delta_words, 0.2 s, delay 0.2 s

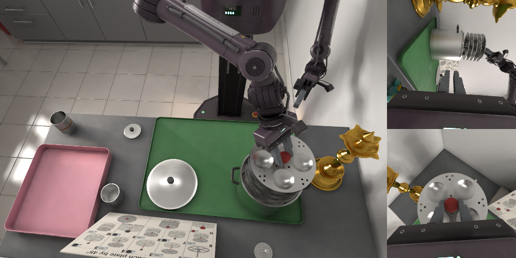R 200 654 261, 33 85 -42, -79 0 -62, 30. L 356 865 573, -53 0 -85, 0 -100 0, 8. Base. Camera 996, -6 88 48, 100 7 0

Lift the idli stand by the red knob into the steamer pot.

R down 38 away 1 tipaway 0 close 29 L right 0 tipaway 0 open 1 B500500500
